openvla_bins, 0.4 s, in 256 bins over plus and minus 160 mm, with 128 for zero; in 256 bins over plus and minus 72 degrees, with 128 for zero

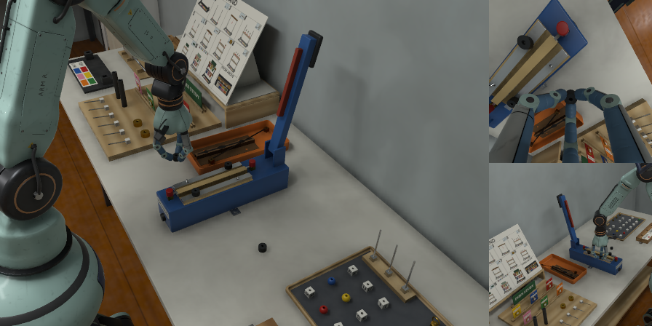R -175 -22 1198, 0 78 62, -75 -42 52, 14, tips 0 -15 146, 14 8 146, -12 7 146. Base. Camera 863, 0 -78 -62

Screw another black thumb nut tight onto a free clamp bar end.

141 143 111 128 64 77 0 128 128 128 128 128 128 128 128 128 128 128 128
